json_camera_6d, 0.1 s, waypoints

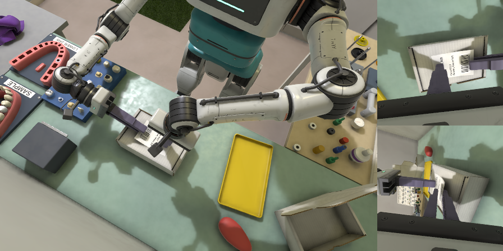R -153 12 677, 78 55 30, -47 19 86, 13. L -73 57 674, -25 32 92, -85 -52 -5, 0. Camera 1541, 9 -40 -91
{"right": {"position": [-0.153, 0.012, 0.677], "rotation": [-0.415, 0.813, -0.408, -0.470, 0.192, 0.862], "gripper": 0.013}, "left": {"position": [-0.073, 0.057, 0.674], "rotation": [-0.466, 0.790, -0.397, -0.850, -0.525, -0.047], "gripper": 0.000}}

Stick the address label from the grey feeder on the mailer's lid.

{"right": {"position": [-0.155, 0.012, 0.677], "rotation": [-0.414, 0.816, -0.404, -0.469, 0.189, 0.863], "gripper": 0.013}, "left": {"position": [-0.073, 0.058, 0.676], "rotation": [-0.464, 0.793, -0.396, -0.853, -0.520, -0.043], "gripper": 0.000}}
